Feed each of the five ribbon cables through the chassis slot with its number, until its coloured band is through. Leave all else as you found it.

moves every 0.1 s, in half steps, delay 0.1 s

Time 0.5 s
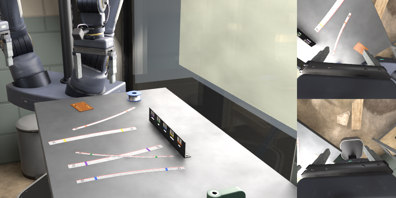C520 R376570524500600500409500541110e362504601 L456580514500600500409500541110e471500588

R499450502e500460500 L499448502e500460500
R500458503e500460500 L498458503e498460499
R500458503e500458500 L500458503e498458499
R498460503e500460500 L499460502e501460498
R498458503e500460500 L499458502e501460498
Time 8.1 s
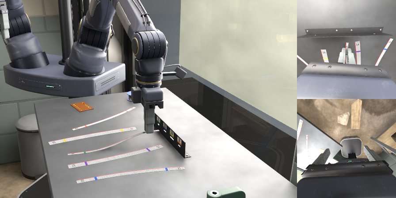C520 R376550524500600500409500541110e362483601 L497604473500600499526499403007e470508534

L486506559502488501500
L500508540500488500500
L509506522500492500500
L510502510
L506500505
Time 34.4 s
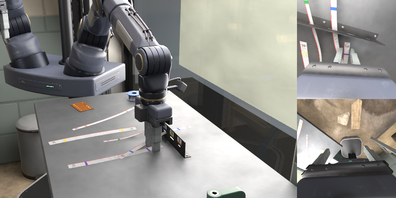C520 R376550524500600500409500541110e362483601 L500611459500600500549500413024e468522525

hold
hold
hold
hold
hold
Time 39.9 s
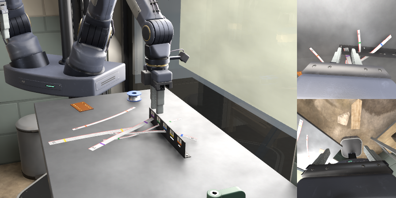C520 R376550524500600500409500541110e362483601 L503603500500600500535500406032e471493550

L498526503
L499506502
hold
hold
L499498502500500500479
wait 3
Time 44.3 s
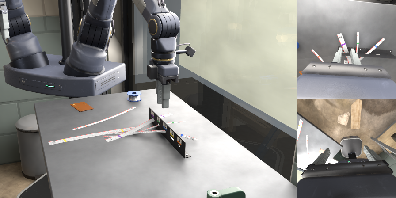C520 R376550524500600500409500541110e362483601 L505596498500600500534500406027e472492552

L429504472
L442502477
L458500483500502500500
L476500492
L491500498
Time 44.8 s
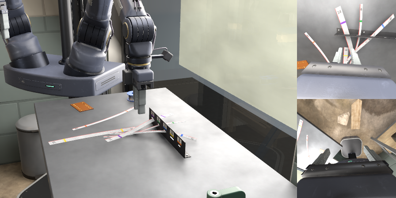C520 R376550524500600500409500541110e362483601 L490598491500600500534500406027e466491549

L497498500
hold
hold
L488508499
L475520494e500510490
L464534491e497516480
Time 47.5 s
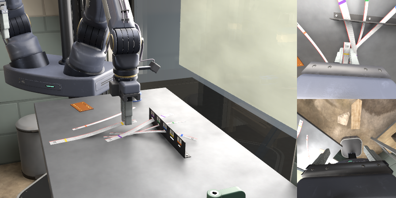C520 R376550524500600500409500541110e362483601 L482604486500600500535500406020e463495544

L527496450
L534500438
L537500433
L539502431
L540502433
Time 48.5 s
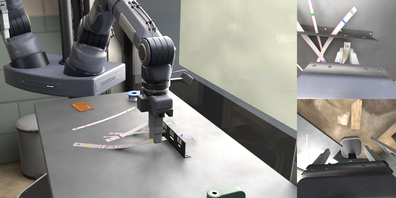C520 R376550524500600500409500541110e362483601 L503606461500600500535500406020e471519527

L510498507
L506498505
hold
hold
hold
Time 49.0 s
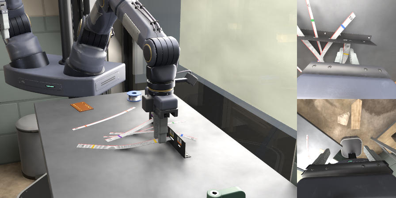C520 R376550524500600500409500541110e362483601 L505606462500600500535500406020e472519528

L502498504
L505498506
L508498506
L510498507
L511498508
L512496507
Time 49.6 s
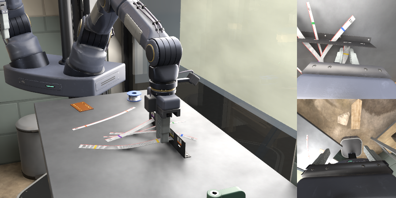C520 R376550524500600500409500541110e362483601 L507606463500600500535500406020e473519528

L511496506
L510498507500500500515
L508498506
hold
hold
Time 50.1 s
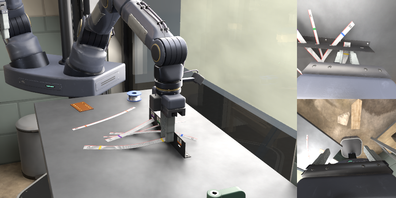C520 R376550524500600500409500541110e362483601 L510606464500600500535500406020e474519528

hold
hold
L498494503
L496482502
L494466501
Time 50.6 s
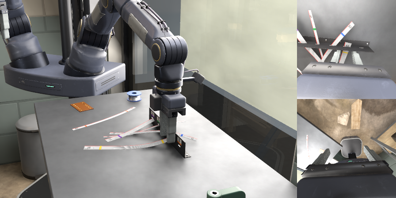C520 R376550524500600500409500541110e362483601 L509605464500600500535500406035e474519529

L499456502
L506456505
L524472511
L540492513
L532516511
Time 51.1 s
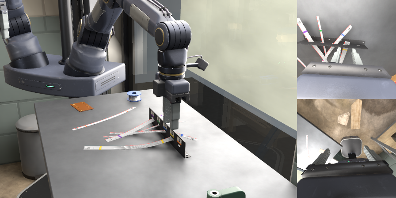C520 R376550524500600500409500541110e362483601 L513597465500600500535500406035e475516530

L515532506
L502544504
L498544503
L498526503
hold
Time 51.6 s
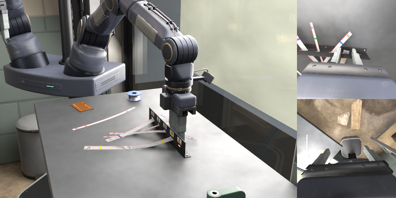C520 R376550524500600500409500541110e362483601 L516607465500600500535500406035e477521529

hold
hold
L499498502498500499479
hold
L499498502500500500500
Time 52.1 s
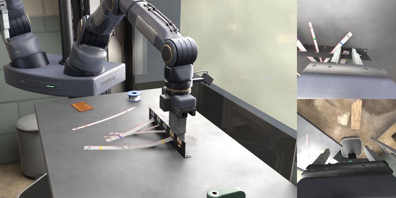C520 R376550524500600500409500541110e362483601 L516607465500600500535500406035e477521529

hold
hold
hold
L502496501
L506494505
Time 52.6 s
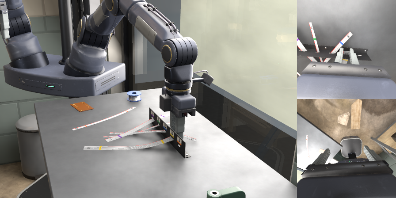C520 R376550524500600500409500541110e362483601 L516607466500600500535500406020e477521529

L517494510
L532494517
L542496521
L549496524
L549498521
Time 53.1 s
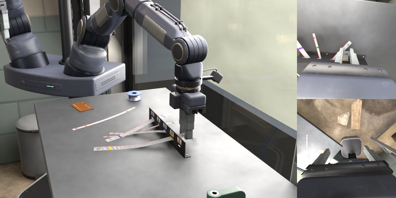C520 R376550524500600500409500541110e362483601 L525606470500600500535500406020e482522530

L540500517
L525500514
L511498508
hold
L499496502
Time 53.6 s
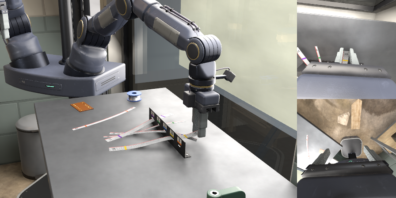C520 R376550524500600500409500541110e362483601 L531607472500600500535500406020e485524531

hold
L499496502500500500515
hold
hold
hold
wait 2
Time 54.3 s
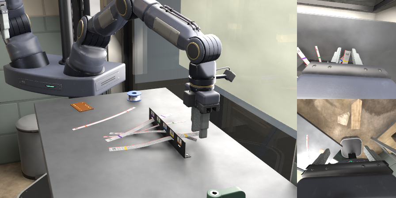C520 R376550524500600500409500541110e362483601 L531606472500600500535500406035e485524531

L499496504
L499484504
L498466503
L489450514500494500500
L479444532500488500483
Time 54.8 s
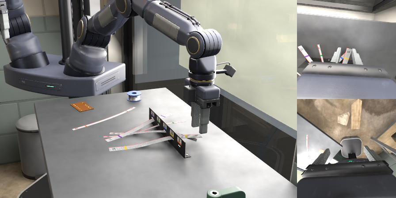C520 R376550524500600500409500541110e362483601 L531602472500600500536500407035e485523532

L460462557498484499500
L440486580500482500500
L433500593500480500500
L435502591502480501500
L435502591502480501500
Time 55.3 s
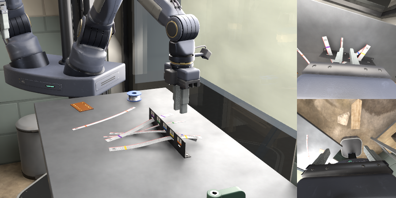C520 R376550524500600500409499541110e362483601 L518596490501600499551499414018e476501544

L435502591502480501500
L435502591502480501500
L433502593500480500500
L435502591500480500500
L437502588502480501500
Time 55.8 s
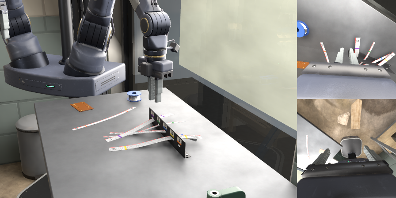C520 R376550524500600500409499541110e362483601 L498597517501600499567499426018e469484566

L442502581502480501500
L450500570502480501500
L461500556502480501500
L474500535500482500500
L486500519500488500500
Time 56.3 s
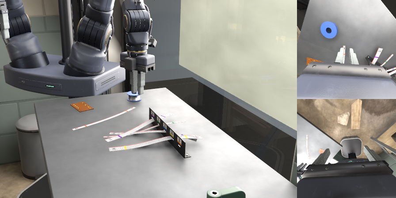C520 R376550524500600500409500541110e362483601 L486598533500600499580499440018e470479581

hold
hold
hold
L492508491
L484520481
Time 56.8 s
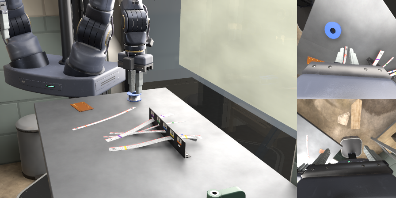C520 R376550524500600500409500541110e362483601 L486598534500600500581500442018e470479581

L479532472
L477540470e492518437
L483540480
L492534491
L496524499
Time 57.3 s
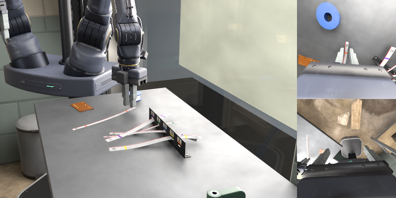C520 R376550524500600500409500541110e362483601 L481608527500600500581500442018e468482567

L499514502
hold
L499502502500500500489
hold
hold
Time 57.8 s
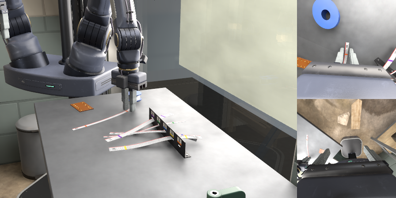C520 R376550524500600500409500541110e362483601 L481611527500600500581500442018e467484563

hold
hold
hold
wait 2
L500488503
L498474499
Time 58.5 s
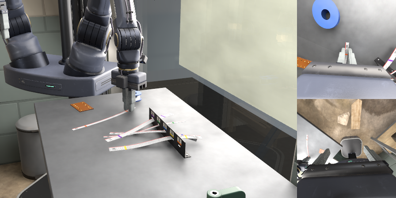C520 R376550524500600500409500541110e362483601 L481611526500600500581500442009e467484563

L490464483500508500500
L487464460500514500500
L502478434500516500500
L521492418500516500500
L533498410500518500500
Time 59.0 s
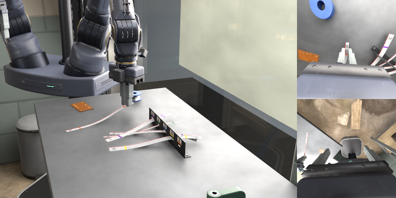C520 R376550524500600500409500541110e362483601 L480604518500600500576500435009e466483564

L534498411497518500500
L533498412497516500500
L534498408498518499500
L534498408500518500500
L533498410500516500500
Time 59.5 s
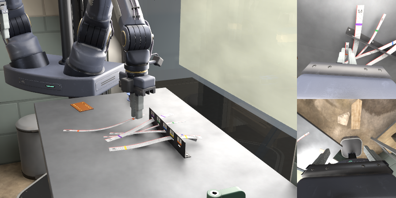C520 R376550524500600500409500541110e362483601 L489604492500600500564500423009e467494547

L534498411498516499500
L533498410498518499500
L533498410498518499500
L533498410497516500500
L531498418497516500500
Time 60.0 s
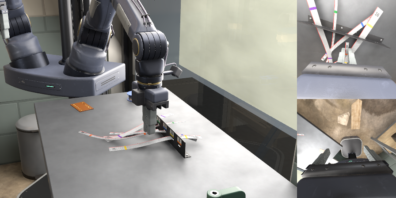C520 R376550524500600500409500541110e362483601 L500604464500600501549501413009e471517529

L530500430498516499500
L526504455498516499500
L525508476498516499500
L520504493498510499500
L513500502498504499500
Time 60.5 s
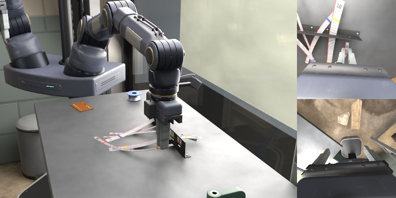C520 R376550524500600500409500541110e362483601 L507606451500600501537501407009e475536522

hold
hold
hold
L504498505
L508498506
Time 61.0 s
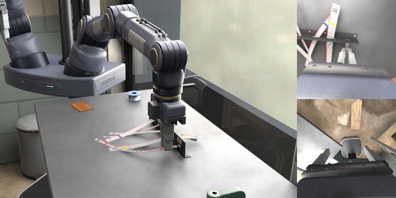C520 R376550524500600500409500541110e362483601 L508606451500600500535500406009e476537522

L511496508
L511496508
L511498508
L511498508
L511498508
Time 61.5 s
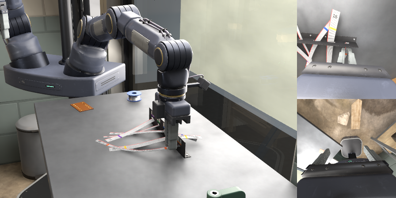C520 R376550524500600500409500541110e362483601 L512606452500600500535500406009e478538522

L510498507499500502515
L505498506
hold
hold
L499494502
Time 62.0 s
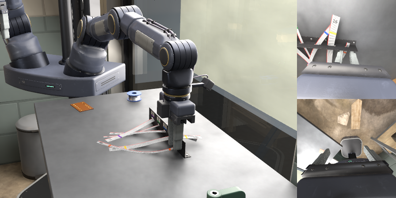C520 R376550524500600500409500541110e362483601 L514606453499600500535500406024e479538523

L496480502
L493468502498500499500
L496456505
L505454506498500499500
L526470509497500498500
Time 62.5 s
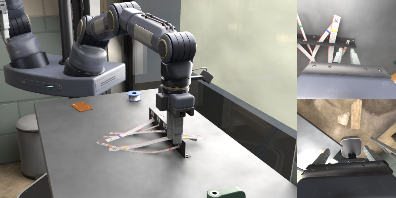C520 R376550524500600500409500541110e362483601 L513599453500600499535499406024e479534524

L540490513497500498500
L530516513
L514534508
L502544504
L498544503500500500500
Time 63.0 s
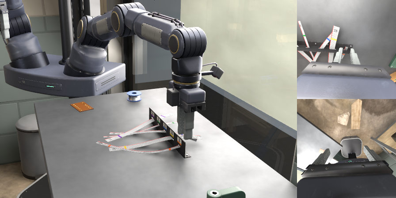C520 R376550524500600500409500541110e362483601 L520602454501600498535497406024e482538524

L498526503
hold
hold
hold
L498498503500500500482
hold
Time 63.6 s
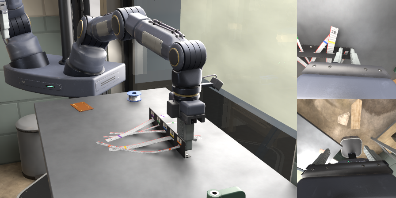C520 R376550524500600500409500541110e362483601 L520607454501600498535498406024e482539524

hold
hold
hold
hold
L502496501
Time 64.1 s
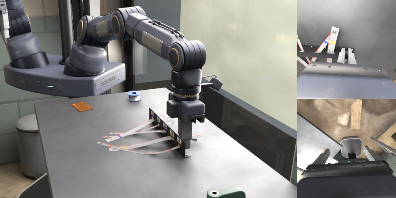C520 R376550524500600500409500541110e362483601 L520607455501600499535498406009e482539524

L508494506
L517494510498500499504
L530494517
L542496524
L549496524497500498500
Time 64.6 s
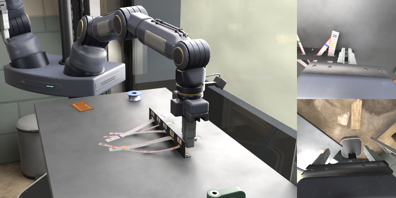C520 R376550524500600500409500541110e362483601 L524606456501600498535498406009e484539525

L548498523
L538496519497500498500
L525498514
L511498508498500499500
hold
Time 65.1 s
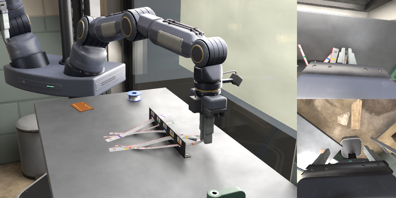C520 R376550524500600500409500541110e362483601 L535606461502600496535495406009e490540528

hold
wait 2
L499496504500500500515
hold
L498498503
hold
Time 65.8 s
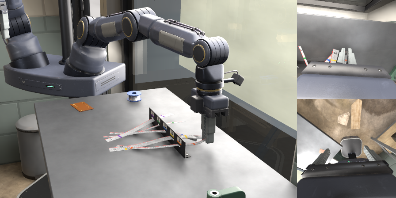C520 R376550524500600500409500541110e362483601 L536606461502600496535495406009e490540528

hold
hold
L499496504
L499484504498500499500
L496466505
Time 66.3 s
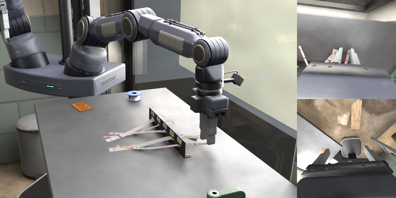C520 R376550524500600500409500541110e362483601 L536605461503600495535495406024e490539528

L491444508500500500500
L484428515503500502540
L467422530503500502540
L453420543503500502540
L447426548503500502540
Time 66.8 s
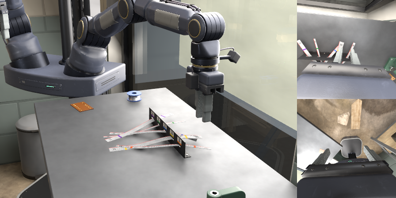C520 R376550524500600500409499541110e362483601 L531590465502600497535497406025e487527531

L453440543503500502539
L464456531503500502500
L476470522503500502500
L488484513
hold
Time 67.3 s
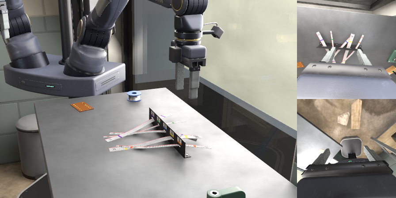C520 R376550524500600500409500541110e362483601 L521577473500600499535499406070e480507540

hold
hold
hold
hold
hold
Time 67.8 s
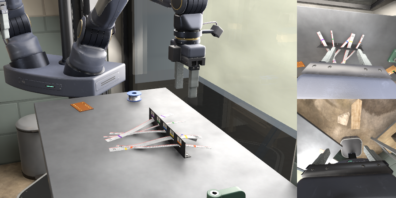C520 R376550524500600500409500541110e362483601 L521577473500600499535500406070e480507540

hold
hold
hold
hold
hold
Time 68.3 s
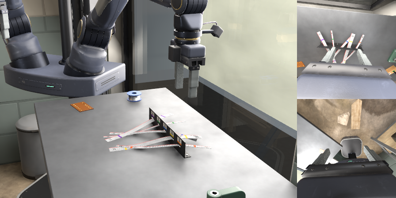C520 R376550524500600500409500541110e362483601 L521577473500600499535500406070e480507540

done
